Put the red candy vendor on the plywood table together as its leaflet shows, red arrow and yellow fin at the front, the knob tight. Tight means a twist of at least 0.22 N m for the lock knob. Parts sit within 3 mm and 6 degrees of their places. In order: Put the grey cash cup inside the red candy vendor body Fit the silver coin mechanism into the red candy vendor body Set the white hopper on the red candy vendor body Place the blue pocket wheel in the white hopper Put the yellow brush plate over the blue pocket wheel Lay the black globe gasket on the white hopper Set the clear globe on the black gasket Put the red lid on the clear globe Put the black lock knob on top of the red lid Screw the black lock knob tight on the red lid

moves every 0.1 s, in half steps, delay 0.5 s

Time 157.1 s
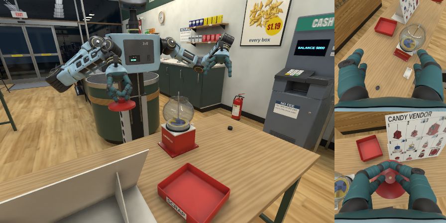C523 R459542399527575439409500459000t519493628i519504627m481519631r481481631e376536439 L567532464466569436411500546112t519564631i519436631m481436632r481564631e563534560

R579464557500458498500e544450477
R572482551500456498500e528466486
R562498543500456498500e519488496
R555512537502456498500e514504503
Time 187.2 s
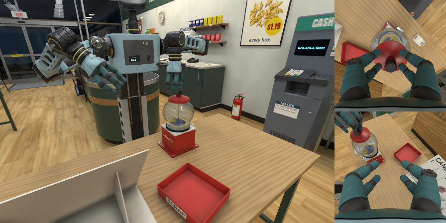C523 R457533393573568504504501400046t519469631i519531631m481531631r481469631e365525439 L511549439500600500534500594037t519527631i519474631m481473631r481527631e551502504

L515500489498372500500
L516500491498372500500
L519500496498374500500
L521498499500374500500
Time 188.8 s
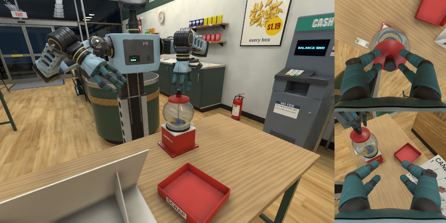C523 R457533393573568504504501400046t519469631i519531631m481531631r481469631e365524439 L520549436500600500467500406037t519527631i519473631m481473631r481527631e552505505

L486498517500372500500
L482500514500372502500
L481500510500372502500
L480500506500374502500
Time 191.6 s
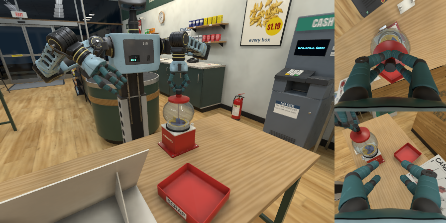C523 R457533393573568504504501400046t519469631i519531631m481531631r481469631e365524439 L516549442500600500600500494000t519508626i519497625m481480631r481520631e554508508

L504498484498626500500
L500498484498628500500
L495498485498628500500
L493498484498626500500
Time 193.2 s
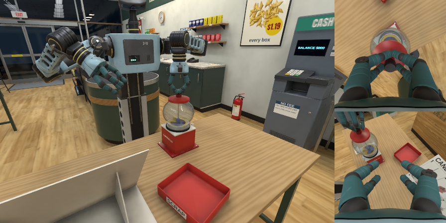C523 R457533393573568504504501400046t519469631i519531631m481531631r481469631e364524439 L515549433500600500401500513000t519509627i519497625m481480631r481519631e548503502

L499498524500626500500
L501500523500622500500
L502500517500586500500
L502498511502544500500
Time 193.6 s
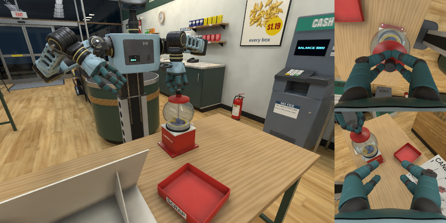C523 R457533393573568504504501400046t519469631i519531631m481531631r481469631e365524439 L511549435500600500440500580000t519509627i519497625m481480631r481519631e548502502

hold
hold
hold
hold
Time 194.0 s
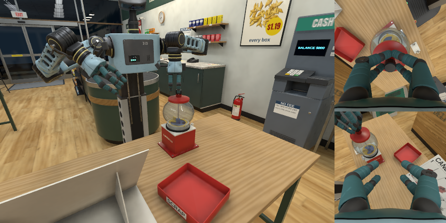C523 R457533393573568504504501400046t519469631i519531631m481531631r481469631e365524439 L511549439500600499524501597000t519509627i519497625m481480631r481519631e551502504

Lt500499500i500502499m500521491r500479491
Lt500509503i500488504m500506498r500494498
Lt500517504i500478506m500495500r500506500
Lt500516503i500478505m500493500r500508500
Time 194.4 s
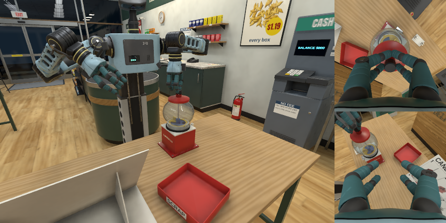C523 R457533393573568504504501400046t519469631i519531631m481531631r481469631e365524439 L511549439500600500534500594000t519509627i519497625m481480631r481519631e551502504

Lt500510502i500485503m500493500r500508500
Lr500504500
Lm500498500
L502500502498496500500
L501500496498460500500m500501500
L500500490500416500500
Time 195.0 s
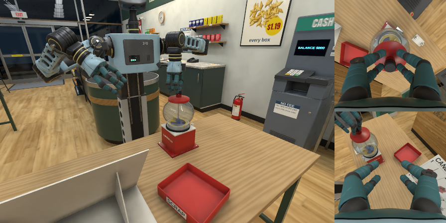C523 R457533393573568504504501400046t519469631i519531631m481531631r481469631e365524439 L511549439500600501534500594027t519523630i519480630m481477631r481524631e551502504

L500498484500386500500
L502498482500374500500
L507498485500372500500
L511500488498372500500
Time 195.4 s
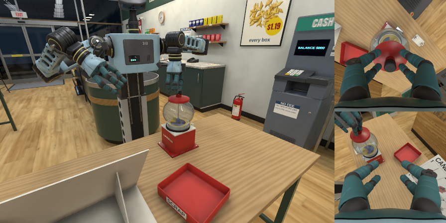C523 R457533393573568504504501400046t519469631i519531631m481531631r481469631e365524439 L511549439500600500532500595037t519527631i519473631m481472631r481528631e551502504

L514500491498374500500
L516498491498374500500
L520498494500374500500
L521498499500372500500
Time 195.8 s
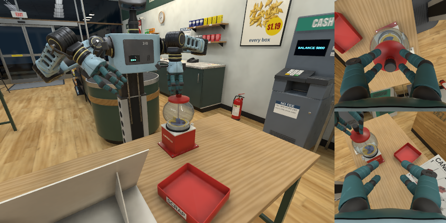C523 R457533393573568504504501400046t519469631i519531631m481531631r481469631e365524439 L511549436500600501473499596037t519527631i519473631m481473631r481528631e549502502

L522500503500372500500
L521500509498372500500e508514508
L518500512500374500500e510514510
L517500516500374500500
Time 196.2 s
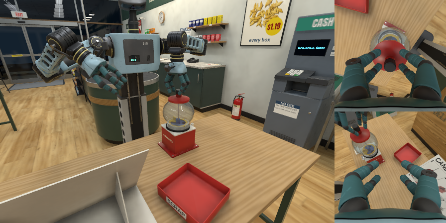C523 R457533394573568504504501400046t519469631i519531631m481531631r481469631e365524439 L513549433500600500412500547037t519527631i519473631m481473631r481528631e548502501

L514498518500372500500
L512498519500372500500
L507498522500372500500
L503500523502374500500
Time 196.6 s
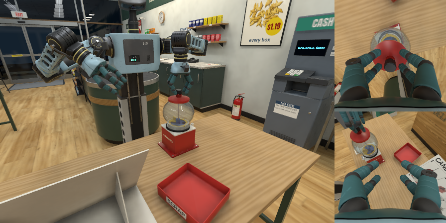C523 R457533393573568504504501400046t519469631i519531631m481531631r481469631e365524439 L517549433500600500405500468037t519527631i519473631m481473631r481528631e549503502

L500500525502374500500
L497500522502372500500
L491498521500372500500
L488498518500372500500
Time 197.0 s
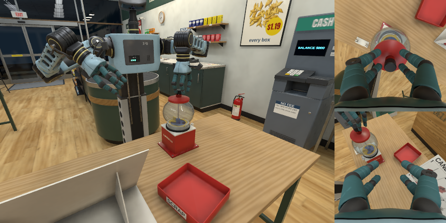C523 R457533393573568504504501400046t519469631i519531631m481531631r481469631e365524439 L520549435500600500458500409037t519527631i519473631m481473631r481528631e552505505

L486498517500372500500
L482500514502372502500
L481500510502372502500
L480500506502374502500
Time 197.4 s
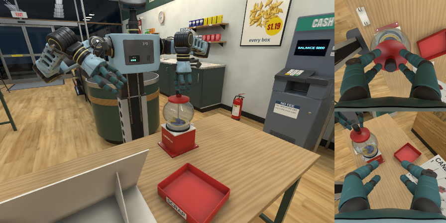C523 R457533393573568504504501400046t519469631i519531631m481531631r481469631e365524439 L520549439500600500536500407037t519527631i519473631m481473631r481528631e554506507

L482500500500374500500
L482498498500378500500
L486498499500412500500
L494498501
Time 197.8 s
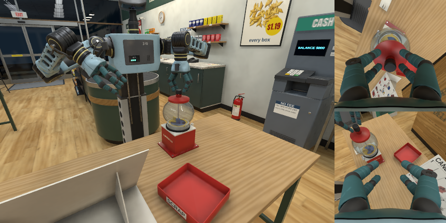C523 R457533393573568504504501400046t519469631i519531631m481531631r481469631e365524439 L517549442500600499593500463037t519527631i519473631m481473631r481528631e554507508

hold
hold
hold
Lt500489500i500511500m500510500r500490500
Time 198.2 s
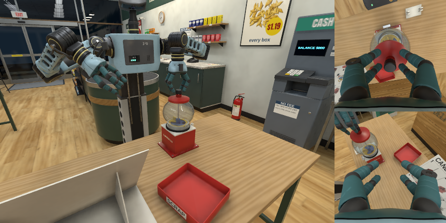C523 R457533393573568504504501400046t519469631i519531631m481531631r481469631e365524439 L513549442500600500592500540037t519527631i519473631m481473631r481528631e552508506

L501500504500502500500t500488500i500512500m500511500r500488500
L501500504500504500500t500492500i500511500m500511500r500488500
L503500505500504502500t500495500m500499500r500501500
L503500503500504502500t500497499i500503499m500505498r500495498
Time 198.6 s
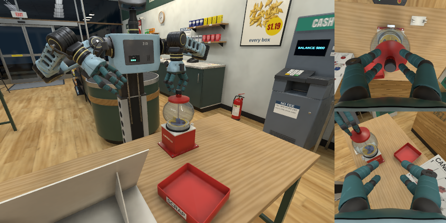C523 R457533393573568504504501400046t519469631i519531631m481531631r481469631e365524439 L513549441500600500582500557037t519527631i519473631m481473631r481528631e552509506

L503500503500512500500t500492496i500510495m500515494r500485494
L509500506500548500500t500487493i500519490m500525490r500476490
L515500507498588500500t500486493i500522488m500529487r500472487
L519500506498616500500m500529487r500472487
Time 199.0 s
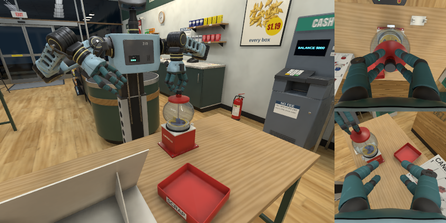C523 R457533393573568504504501400046t519469631i519531631m481531631r481469631e365524439 L513549441500600500583500556017t519516631i519483631m481479632r481521632e552509506

L521500505500624500500i500513493r500472487
L520500501500626500500
L519500496500628498500
L518500492498628498500
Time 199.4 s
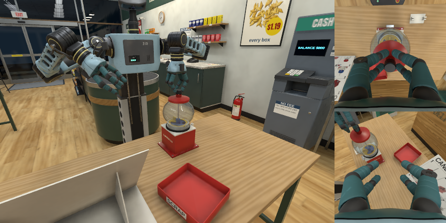C523 R457533394573568504504501400046t519469631i519531631m481531631r481469631e365525439 L513549442500600500589500546000t519508628i519494627m481480631r481520631e552509506

L515500489498626500500
L511500486498626500500
L509500486498626500500
L506500485498628500500
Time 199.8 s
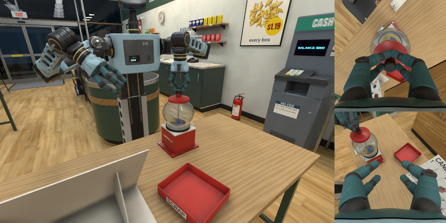C523 R457533394573568504504501400046t519469631i519531631m481531631r481469631e365525439 L517549442499600500596501473000t519507627i519496626m481480631r481519631e554507508

L502500484498628500500
L495500485498628498500
L493500486498626498500
L491500488498626500500
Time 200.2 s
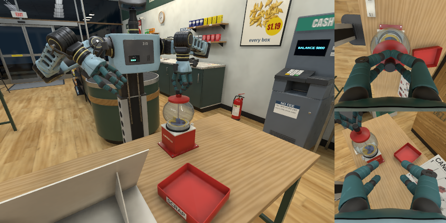C523 R457533394573568504504501400046t519469631i519531631m481531631r481469631e365524439 L519549439499600500547500412000t519507627i519496626m481480631r481519631e554506507

L486500491498626500500
L483500494498628500500
L482500496498628500500
L482500500500628500500
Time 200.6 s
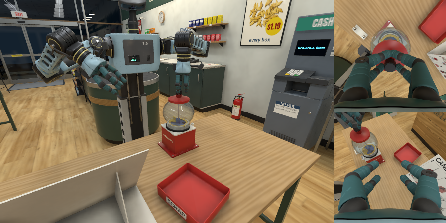C523 R457533393573568504504501400046t519469631i519531631m481531631r481469631e365524439 L520549436499600500469500405000t519507627i519496626m481480631r481519631e552505505

L481500504500626500500
L482500508498626500500
L483500512498626502500
L486500517500628502500
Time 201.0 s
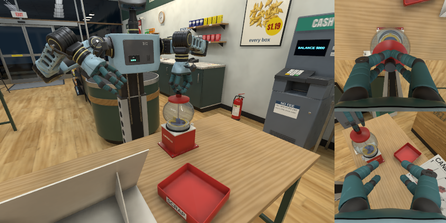C523 R457533393573568504504501400046t519469631i519531631m481531631r481469631e365524439 L517549433500600500410500456000t519507627i519496626m481480631r481519631e549503503

L487500520500628500500
L491500521500626500500
L495500523500626500500
L499500524500626500500
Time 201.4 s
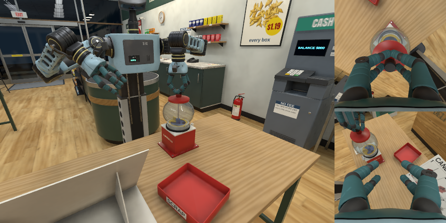C523 R457533393573568504504501400046t519469631i519531631m481531631r481469631e365524439 L514549433500600500406500534000t519507627i519496626m481480631r481519631e548503501

L503500523500620500500
L502500517500582500500
L502500509500540500500
L501500504m500529486
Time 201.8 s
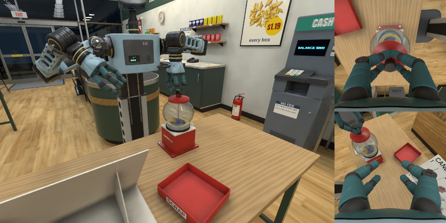C523 R457533393573568504504501400046t519469631i519531631m481531631r481469631e365524439 L511549436500600500460500592000t519507627i519496626m481480631r481519631e549502502

hold
hold
Lt500494497i500510494m500526488r500475488
Lt500504501i500498500m500514495r500487495
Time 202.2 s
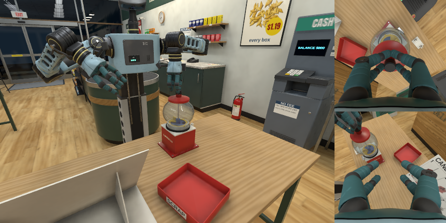C523 R457533393573568504504501400046t519469631i519531631m481531631r481469631e365525439 L511549439500600499530501595000t519507627i519496626m481480631r481519631e551502504

Lt500516503i500483504m500499499r500502499
Lt500519504i500478505m500493500r500508500
Lt500515503m500493500r500508501
Lm500493500r500507501
Lm500497500r500503500
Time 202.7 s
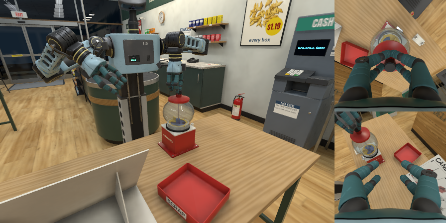C523 R457533393573568504504501400046t519469631i519531631m481531631r481469631e365524439 L511549439500600500535500594000t519507627i519496626m481480631r481519631e551502504

Lr500501500
L500500500500476500500m500501500r500499500
L500500492502432500500
L499500485502396500500
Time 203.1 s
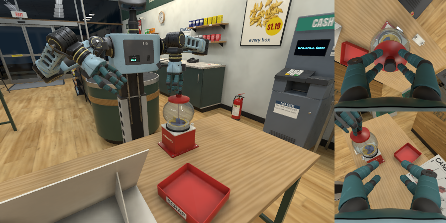C523 R457533393573568504504501400046t519469631i519531631m481531631r481469631e365524439 L511549439500600500535500594035t519526631i519475631m481473631r481527631e551502504

L502500484500378500500
L504498484500374500500
L509498486498372500500
L513498489498372500500
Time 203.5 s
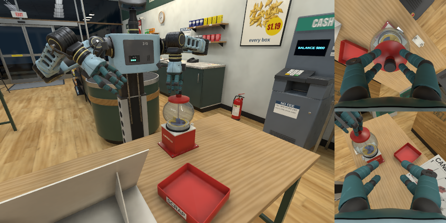C523 R457533394573568504504501400046t519469631i519531631m481531631r481469631e365524439 L511549439500600500526500597037t519527631i519474631m481472631r481528631e551502504

L516500491498374500500
L518500494500374500500
L519500496500372500500
L520498501500372500500
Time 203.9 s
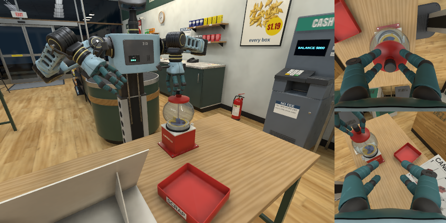C523 R457533393573568504504501400046t519469631i519531631m481531631r481469631e365524439 L511549435500600501452499588037t519527631i519473631m481473631r481527631e548502502

L521498505500372500500
L520498511500374500500e508512508
L519498515500374500500
L516500518500372498500
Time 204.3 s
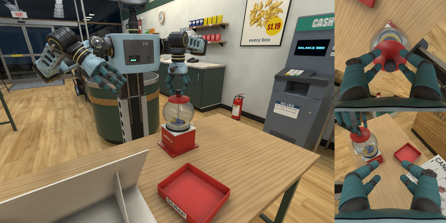C523 R457533393573568504504501400046t519469631i519531631m481531631r481469631e365524439 L514550433499600501404499526037t519527631i519473631m481473631r481527631e548503502

L512500519500372498500
L510500521502372500500
L505500522502374500500
L501500523502374500500
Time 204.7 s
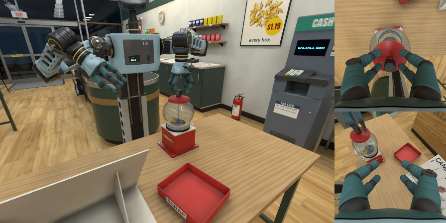C523 R457533393573568504504501400046t519469631i519531631m481531631r481469631e365524439 L518549433499600500414499448037t519527631i519473631m481473631r481527631e549503503

L497498524500372500500
L493498523500372500500
L489498520502372500500
L488500518502372500500
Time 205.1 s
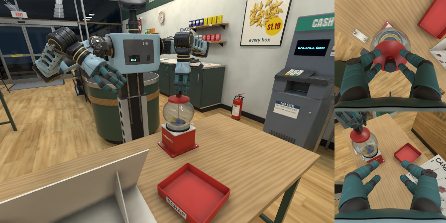C523 R457533393573568504504501400046t519469631i519531631m481531631r481469631e365524439 L520549436499600500479500402037t519527631i519473631m481473631r481527631e552505505

L484500515502372500500
L481500512500374500500
L480498508500374500500
L481498504500372500500
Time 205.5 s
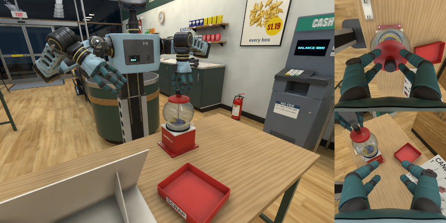C523 R457533393573568504504501400046t519469631i519531631m481531631r481469631e365524439 L519549440500600500556500417037t519527631i519473631m481473631r481527631e554506508

L482498498502372502500
L486500497500396502500
L492500498500440500500
hold
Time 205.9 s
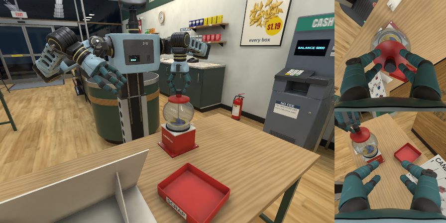C523 R457533393573568504504501400046t519469631i519531631m481531631r481469631e365524439 L516550442500600500599500483037t519527631i519473631m481473631r481527631e554508508

hold
hold
L499498504500502502500t500494500i500506500m500505500r500494500
L499498504500504502500t500488500i500512500m500511500r500488500
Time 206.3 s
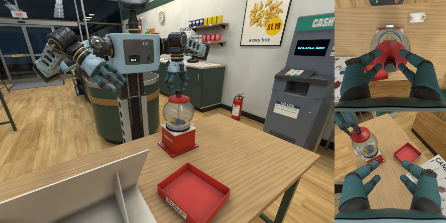C523 R457533393573568504504501400046t519469631i519531631m481531631r481469631e365524439 L513549441500600500583500555037t519527631i519473631m481473631r481527631e552509506

L501498504t500488500m500511500r500488500
L501498504500504500500t500494500i500505500m500504500r500498500
L501498504500504500500t500499499i500502499m500503499r500496498
L501500504500512500500t500495497i500510496m500512496r500487495
L509500506498548500500t500488494i500519491m500522491r500477490
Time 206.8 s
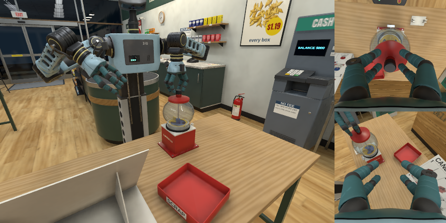C523 R457533394573568504504501400046t519469631i519531631m481531631r481469631e365524439 L513549441500600500582500557035t519526631i519474631m481474631r481526631e552509506

L514500509498588500500t500484492i500524487m500529486r500470486
L519498508498616500500t500489494i500518490r500470486
L519498504500624500500t500492496i500513492
L520498501500626500500i500513493
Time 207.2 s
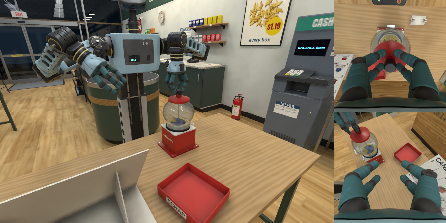C523 R457533393573568504504501400046t519469631i519531631m481531631r481469631e365524439 L513549441499600500584500555015t519515631i519484631m481479632r481521632e552509506

L519498496498628500500
L516498491498628500500
L515498489498626500500
L511498486498626500500
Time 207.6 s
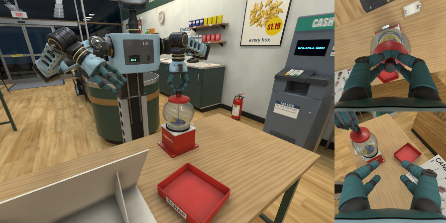C523 R457533393573568504504501400046t519469631i519531631m481531631r481469631e365524439 L515549442499600500599501512000t519507627i519496626m481480631r481520631e553508507

L507498485498626500500
L504498484498628500500
L500498484498628500500
L495498485498628500500
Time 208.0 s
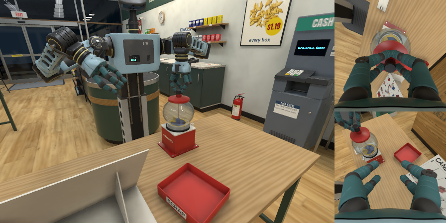C523 R457533393573568504504501400046t519469631i519531631m481531631r481469631e365524439 L518550441499600500578501437000t519507627i519496626m481480631r481519631e554507508

L491498486498626500500
L488498489498626500500
L486498491498626502500
L483498494498628502500
